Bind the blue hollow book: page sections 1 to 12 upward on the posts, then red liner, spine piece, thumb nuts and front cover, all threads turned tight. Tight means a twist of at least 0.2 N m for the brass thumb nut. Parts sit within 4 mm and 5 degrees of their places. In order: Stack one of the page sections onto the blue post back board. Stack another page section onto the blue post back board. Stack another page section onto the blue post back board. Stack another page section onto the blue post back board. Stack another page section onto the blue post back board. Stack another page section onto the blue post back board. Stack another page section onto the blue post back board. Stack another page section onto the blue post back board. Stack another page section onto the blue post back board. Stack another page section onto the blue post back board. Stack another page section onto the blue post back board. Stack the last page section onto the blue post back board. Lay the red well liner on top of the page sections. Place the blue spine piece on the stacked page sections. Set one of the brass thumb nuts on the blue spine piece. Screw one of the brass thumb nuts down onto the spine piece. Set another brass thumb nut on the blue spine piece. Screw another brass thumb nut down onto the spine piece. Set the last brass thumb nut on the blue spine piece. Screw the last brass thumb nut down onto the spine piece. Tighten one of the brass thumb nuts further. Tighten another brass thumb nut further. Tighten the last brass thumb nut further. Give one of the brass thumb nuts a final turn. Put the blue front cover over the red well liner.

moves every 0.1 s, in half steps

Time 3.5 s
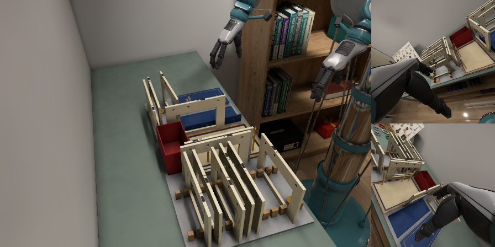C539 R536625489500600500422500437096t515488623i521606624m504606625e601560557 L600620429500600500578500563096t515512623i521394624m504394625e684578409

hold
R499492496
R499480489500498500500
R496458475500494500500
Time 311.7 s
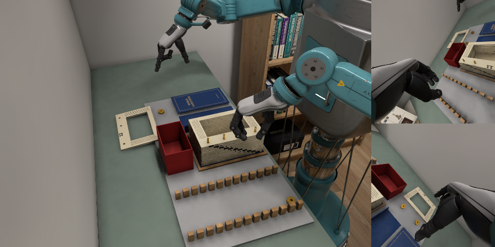C539 R487626485500600500410500456071t515488623i516605624m506544574e542607554 L539621384500600500599500485020t515471624i524436626m507436625e621593340

L500500500
R500498500
L500500500
hold
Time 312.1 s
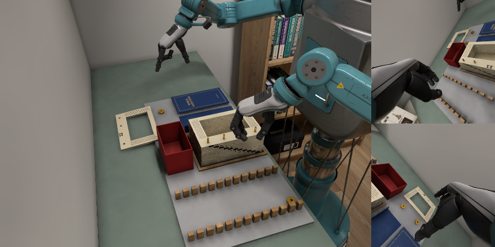C539 R487626485500600500410500456071t515488623i516605624m506544574e542609553 L539621384500600500599500485020t515471624i524436626m507436625e620595340

R499506498t500508501i500497501
R493516496500502500500t500514501i500491501
R483532495501504498500t500515500i499489502
R467556490501506498500t500512495i500487497
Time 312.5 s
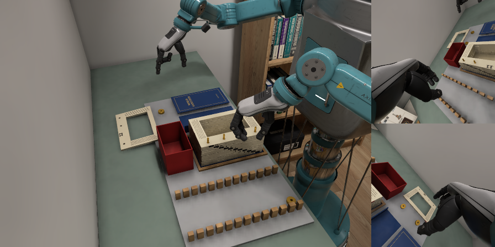C539 R485629485501600500410501457054t515501624i515597625m506544574e542610552 L539621384500600500599500485020t515471624i524436626m507436625e620595340

R456578487501508498500t500511488i500488491
R450590485501510496500t501511484i500489487
R448592484501510496500t501509487i501489485
R448592484501510496500t501511493i501489491
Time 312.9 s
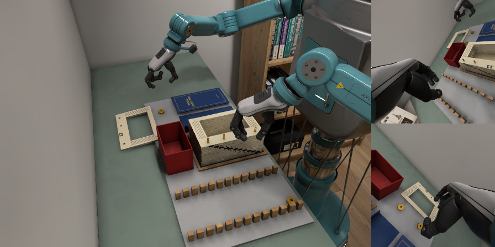C539 R476644482503600501407503463034t516514611i515582615m506544574e541615544 L539621384500600500599500485020t515471624i524436626m507436625e620595340

R448592484502510499500t501510497i501490495
R450592485502510499500t500502499i500500498
R456590487501510498500t500502499i501497499m500500499
R466582490t500498500i501496500m501500500
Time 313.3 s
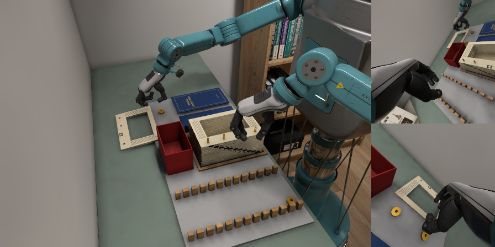C539 R465666479507600502405507470022t517522606i517574607m506544574e541619531 L539621384500600500599500485020t515471624i524436626m507436625e620595340

R477572493500504500500t500501500i500496501
R488556498t500503500i500497500m500500501
R496538499t500504499i500497499m500500499
R500518500t500499500i500499500m499500500
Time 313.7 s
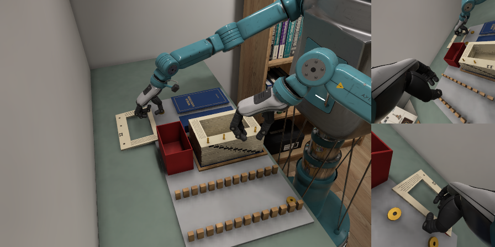C539 R462678478507600502404508472017t517524606i517568607m506544574e541620524 L539621384500600500599500485020t515471624i524436626m507436625e620595340

R500506500t500499500i500499500
Rt500503499i500496499m500500499
Rt500502500i500501500m500500501
Rt500500501m500500501
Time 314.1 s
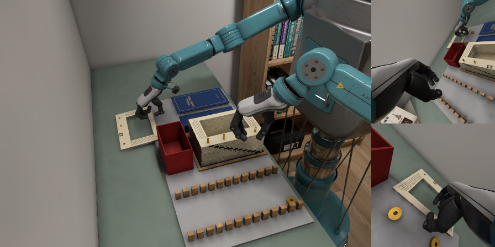C539 R462679478507600502404507472014t517526606i517566607m506544573e542621524 L539621384500600500599500485020t515471624i524436626m507436625e620595340

Rt500499501m500500501
hold
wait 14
R502504501
R501510502
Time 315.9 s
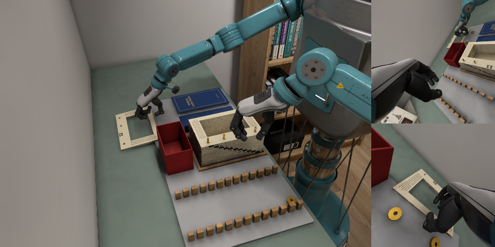C539 R462679478507600502404507472016t517525607i517569607m506544574e542621524 L539621384500600500599500485020t515471624i524436626m507436625e620595340

R501516502
R502520501
R502522501
R502520501
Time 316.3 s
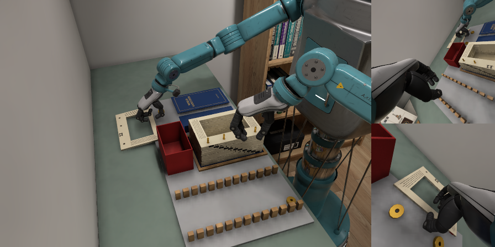C539 R462683478507600502404507472016t517525607i517569607m506544574e542622523 L539621384500600500599500485020t515471624i524436626m507436625e620595340

R502518501499500502500
R502516501t501503500i500498500
R501514502t501505500i500495501
R500512500
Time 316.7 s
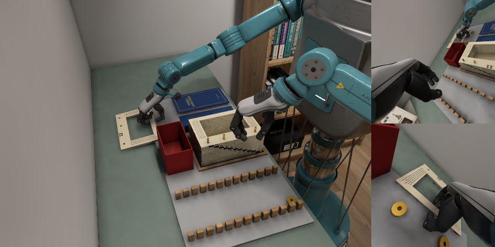C539 R462687478506600502404507472013t517527607i517567608m506544574e543623523 L539621384500600500599500485020t515471624i524436626m507436625e620595340

Ri500495500
Rt500502500i500499500
hold
Rt500502500
Rt500499499i500498499
Rt500501498i501495498m500500498
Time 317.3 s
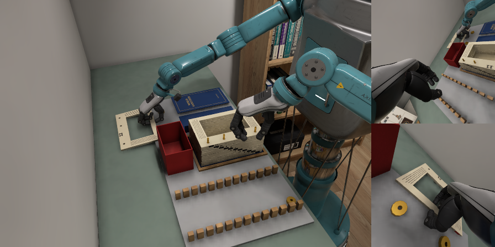C539 R462687478506600502404506472009t517531606i517565608m506544574e543623522 L539621384500600500599500485020t515471624i524436626m507436625e620595340

Rt500502499
Rt500502499m500500497
R502502501
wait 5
R502498501
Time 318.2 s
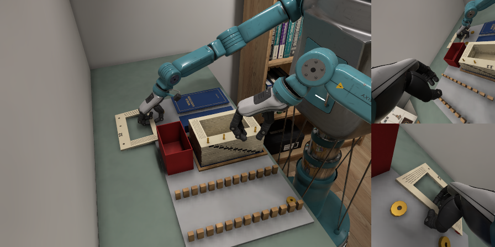C539 R462687478506600501404506472007t517532605i518564608m506544571e543623522 L539621384500600500599500485020t515471624i524436626m507436625e620595340

R502496501
R502488501
R502482501t500502500i500496499
R500478500t501503499m500500499
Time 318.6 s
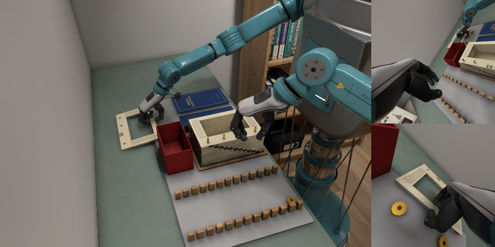C539 R463685478506600502404507472006t517531606i518562607m506543571e543623523 L539621384500600500599500485020t515471624i524436626m507436625e620595340

R498478499t501504499i501496499
R498478499t501505498i501494498m500500499
R500480500t500506498m500500499
R500486500t500507497i501493497
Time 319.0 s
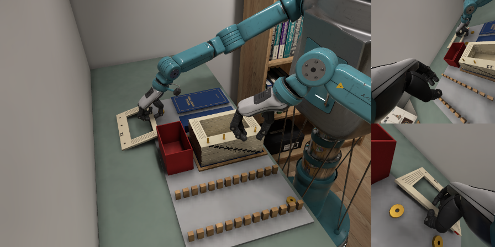C539 R463681478506600502404506472006t518532606i518562608m506543570e542623525 L539621384500600500599500485020t515471624i524436626m507436625e620595340

R500492500t500508497i501492496m500500499
Ri502491496m500500499
Rt501509496i502490495
hold
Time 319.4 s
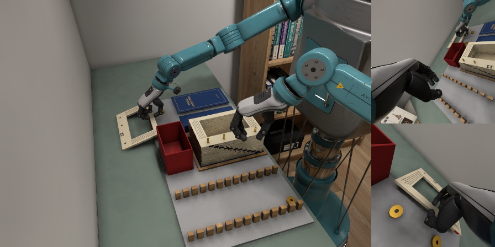C539 R462680478506600502404507472005t518532606i518562609m506543569e542622525 L539621384500600500599500485020t515471624i524436626m507436625e620595340

Rt501510495i502489494m500501499
hold
Rt501511495i502488494m500500498
hold
Rt501512494i502487493
Rt501513493i502487492
R500496500t501514493i502486492
R500492500
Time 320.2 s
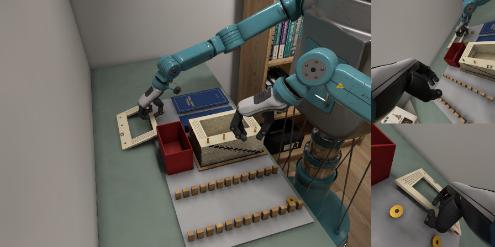C539 R463680478506600502404507472005t518532606i518562609m506544566e542622526 L539621384500600500599500485020t515471624i524436626m507436625e620595340

R500486500t502515492i503485491
R500482500
R498480499t502515492i504484490
R500482500t502516492i504483489m500501499e494488506
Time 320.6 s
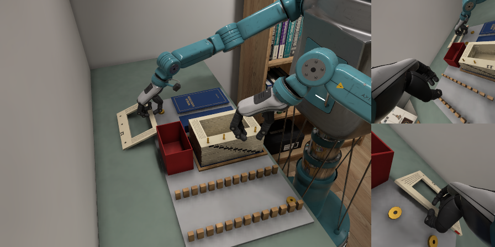C539 R462676478506600502404507472005t518533606i520562610m506544566e542621526 L539621384500600500599500485020t515471624i524436626m507436625e620595340

R500486500e496490507
R499490502i502482487
R500496500
Rt502517491i504480486m500500499
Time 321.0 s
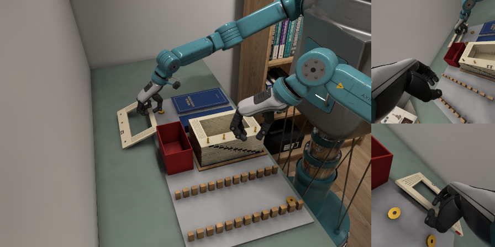C539 R462675478507600502404507472005t518533606i517562610m506545566e541620528 L539621384500600500599500485020t515471624i524436626m507436625e620595340

hold
hold
Rt502518490i503479484m500500499
hold
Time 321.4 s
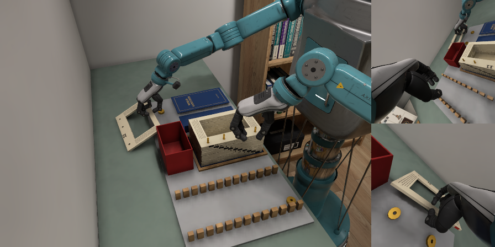C539 R462675478507600502404507472005t517534605i519563610m506545564e541620527 L539621384500600500599500485020t515471624i524436626m507436625e620595340

hold
R502502501t503519490i504478483m500500499
R502506501500502500500
R504512501t503518491i504479484
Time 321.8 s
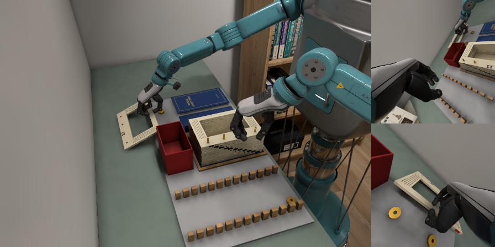C539 R463676478507600502404507472005t517533606i518563610m506545563e541620527 L539621384500600500599500485020t515471624i524436626m507436625e620595340

R506514502500502500500i505479485
R508516502t503517491i505480485
R508516502500504500500
R508516502
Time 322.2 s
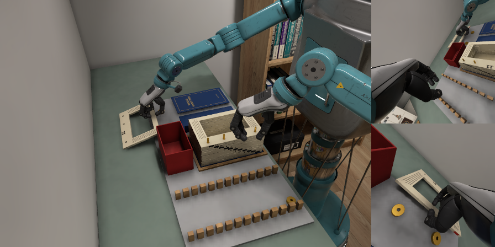C539 R464679479507600501404507474006t518533606i518562609m506545563e542622528 L539621384500600500599500485020t515471624i524436626m507436625e620595340

R506516502i504481487
R506516502502502501500
R508516502
R508516500500502500500
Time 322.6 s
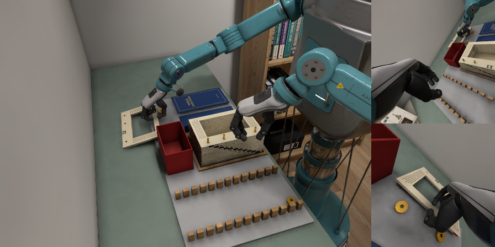C539 R466683479507600502403507475006t519532607i519561609m506545563e543624528 L539621384500600500599500485020t515471624i524436626m507436625e620595340

R506516502499504502500
R506516502
R506516502500502500500
R506512502
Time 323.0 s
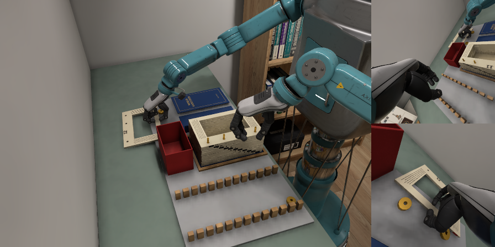C539 R467686479506600501403506477006t519532608i519561608m506545563e545626529 L539621384500600500599500485020t515471624i524436626m507436625e620595340

R504508501t500515492i501487493
Rt500505497i500495498
Rt501500500i501500501
Rt501499500i501502501
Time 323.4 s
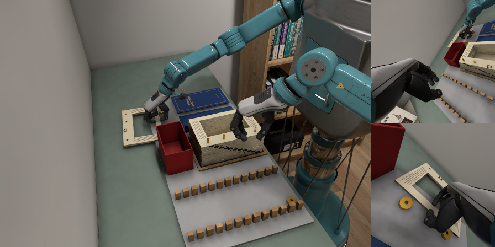C539 R467686479506600501403506477006t519531608i519561608m506545563e545626529 L539621384500600500599500485020t515471624i524436626m507436625e620595340

Rt500498500i500503500
Rt500496501i500503500
Rt499493501i499506500m500500502
Rt499494499i499507499m500499505
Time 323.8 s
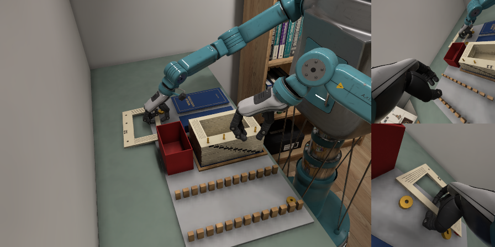C539 R467687480506600502403507477014t519526608i519566608m506544564e545627529 L539621384500600500599500485020t515471624i524436626m507436625e620595340

Rt498497498m500498507
Ri499502500m500499507
Rm500500506
hold
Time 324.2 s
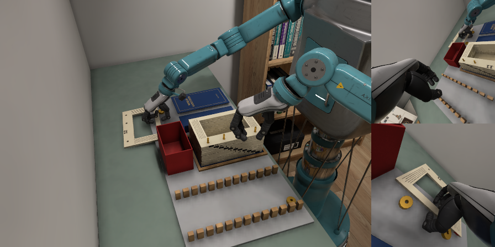C539 R467687480506600502403507477017t517524607i517570608m506543573e545627529 L539621384500600500599500485020t515471624i524436626m507436625e620595340

hold
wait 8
R500496500
R500490500
R500478500
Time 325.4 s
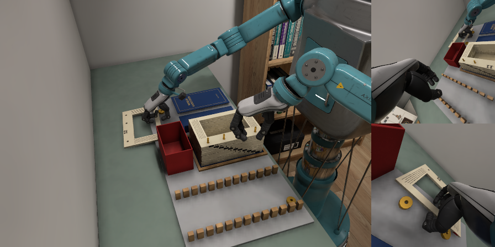C539 R467686480506600502403507477017t517524607i517570608m506543574e545626529 L539621384500600500599500485020t515471624i524436626m507436625e620595340

R500466500
R499458502
R500458500
R500466500
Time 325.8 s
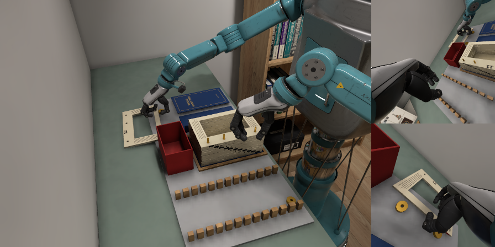C539 R467678480506600501403506477017t517524607i517570608m506543574e544624532 L539621384500600500599500485020t515471624i524436626m507436625e620595340

R500478500
R500488500
R500496500
hold
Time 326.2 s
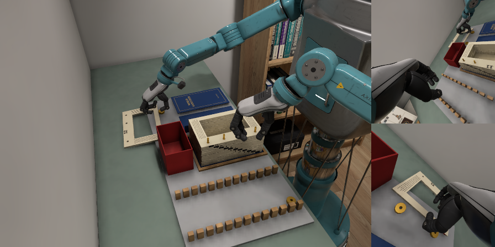C539 R467674480506600502403506477017t517524607i517570608m506543574e543623532 L539621384500600500599500485020t515471624i524436626m507436625e620595340

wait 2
Rt500499501i499501502m500500501
Rt500494508i499508510m499501512
Rt502481517i501522517m498513534
Rt499472516i503530513m499544547
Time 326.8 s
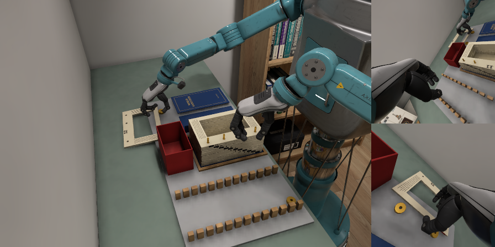C539 R467675480506600502403507477029t518518615i516580619m505544589e543623532 L539621384500600500599500485020t515471624i524436626m507436625e620595340

Rt498471508i505523506m501558538
Ri506513500m502549517
Rt498491498i505505499m502526502
hold
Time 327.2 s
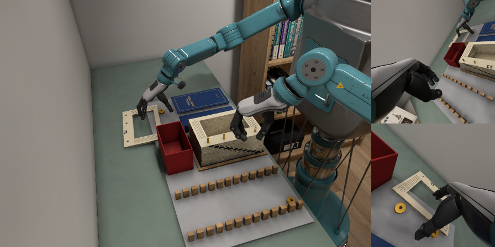C539 R467675480506600502403507477096t516489623i523604625m506604626e543623532 L539621384500600500599500485020t515471624i524436626m507436625e620595340

hold
hold
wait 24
R499498498499504502500t500506502i500499501m500499500
R497498495499506504500t500513502i500494501m500493500
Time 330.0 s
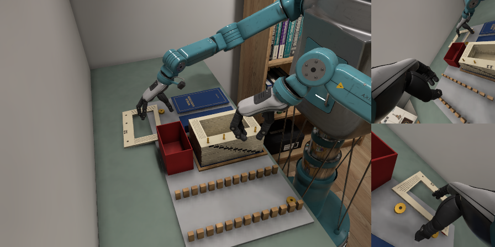C539 R467674479506600501403506478096t515489623i524603625m507606625e543624532 L539621384500600500599500485020t515471624i524436626m507436625e620595340

Rt500516501i500489500m500488500
Ri500489500m500488500
R500500500t500509499i500491499m500488500
Rt500510500i500489500m500488500
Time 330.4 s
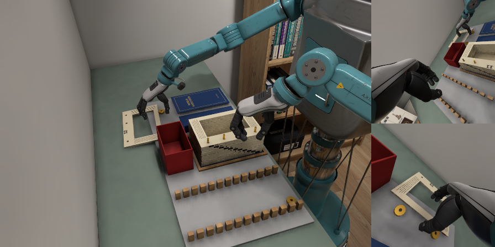C539 R467674479505600501402505480071t515505624i524590625m506592625e543624532 L539621384500600500599500485020t515471624i524436626m507436625e620595340

Rt500514500i500489500m500488500
Rt500513500i500488500m500488500
Rt500510500i500488500m500488500
Rt500508500i500489500m500488500
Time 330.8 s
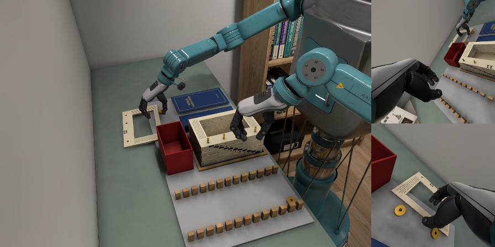C539 R467674479505600501402505480041t515520624i524576625m506577626e543624532 L539621384500600500599500485020t515471624i524436626m507436625e620595340

Rt500503499i500498499m500498499
Rt500499500i500498500m500498500
Rt500499500
Rt500506499i500495500m500494499
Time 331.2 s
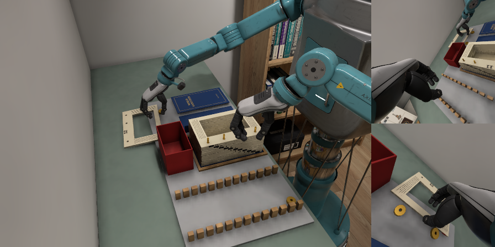C539 R467674479505600501402505480033t515522624i524570625m506571625e543624532 L539621384500600500599500485020t515471624i524436626m507436625e620595340

Rt500501500i500498500m500498500
Rt500503500i500498500m500498500
Rt501509498i499495499m500496499
Rt500501500i500499500m500499500
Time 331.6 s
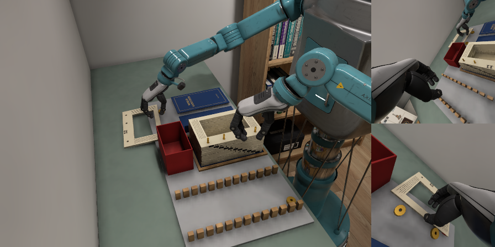C539 R467674479505600501402505480022t516529623i523566625m506567625e543624532 L539621384500600500599500485020t515471624i524436626m507436625e620595340

Ri500501500m500501500
Rm500502501
Rt500497501
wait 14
R500504500
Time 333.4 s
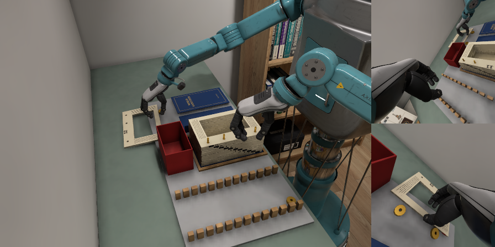C539 R467674479505600501402505480028t515525624i524568625m506568625e543624532 L539621384500600500599500485020t515471624i524436626m507436625e620595340

R500510500
R502518501
R502520501
R502522501501500502500
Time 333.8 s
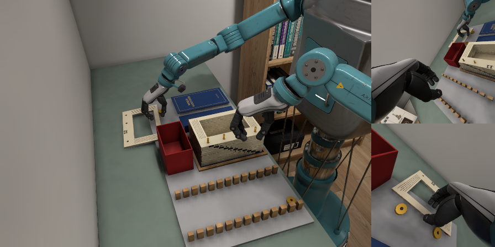C539 R467677479505600501402505480028t515525624i524568625m506568625e544625532 L539621384500600500599500485020t515471624i524436626m507436625e620595340

R502520501
R502518499
R501516498t500504500i500498500m500497500
R500514500t500506500i500496500m500495500
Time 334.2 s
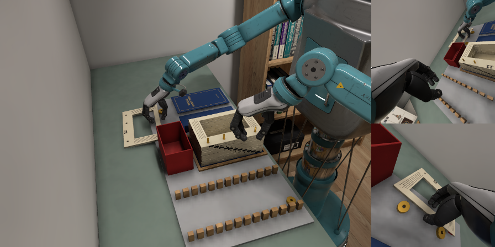C539 R467681479504600501402504480028t515525624i524568625m506568625e545626531 L539621384500600500599500485020t515471624i524436626m507436625e620595340

R500512500i500496500m500495500
R500508500t500505500i500495500m500495500
Rt500504500i500495500m500495500
Rt499500500i500495500m500494500
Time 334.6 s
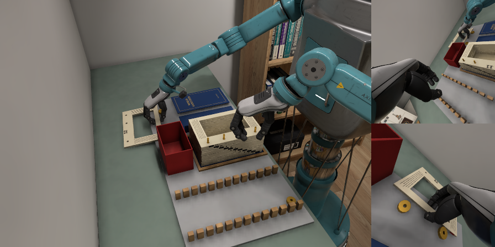C539 R467683479503600501402504480017t515531625i524563626m506562626e545627530 L539621384500600500599500485020t515471624i524436626m507436625e620595340

Rt500499500i500494500m500500499
Rt500507498i500498499m500497498
Rt501516495i499496498m499494497
Rt502523492i498492496m499490496
Rt502522492i498490496
Rt502521493m500489496
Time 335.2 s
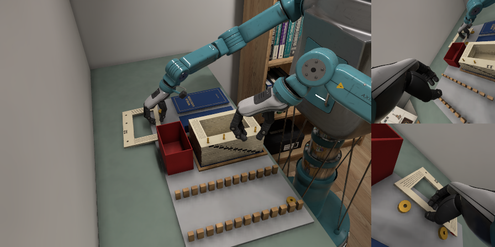C539 R467683479503600501402504480013t515533624i523561625m506561625e545627530 L539621384500600500599500485020t515471624i524436626m507436625e620595340

hold
R501498502
R499494502
R500484500
R500474500
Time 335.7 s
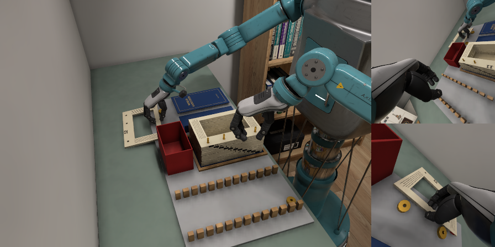C539 R467681479504600502402504480013t515533624i523561625m507561626e545627531 L539621384500600500599500485020t515471624i524436626m507436625e620595340

R500470500e491486510
R498472499
R498480499
R500488500
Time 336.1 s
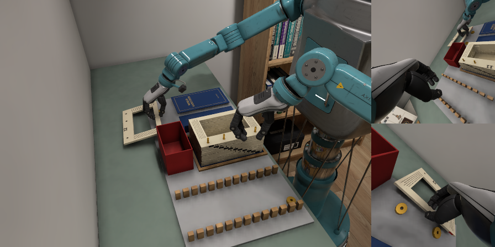C539 R467677479504600502402504480013t515533624i523562625m507562626e544624533 L539621384500600500599500485020t515471624i524436626m507436625e620595340

hold
R500496500
hold
hold
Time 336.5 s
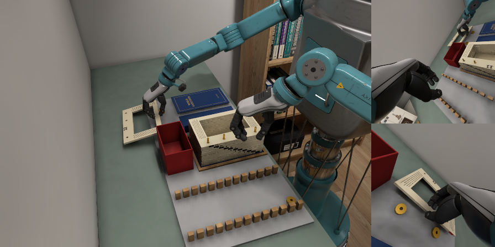C539 R467675479504600502402504480013t515533624i523562625m507562626e544624533 L539621384500600500599500485020t515471624i524436626m507436625e620595340

hold
R500492500
R500484500
R500470500t503520493m499488494
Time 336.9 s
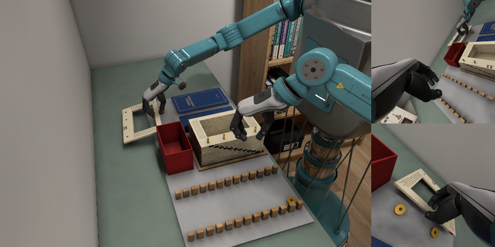C539 R467674479504600502402504480013t515533624i523562625m507562626e543624533 L539621384500600500599500485020t515471624i524436626m507436625e620595340

R501458498
R500448500
R500444500t500507497i500496499m499498499
R500442500t498490504i501505502m500504504
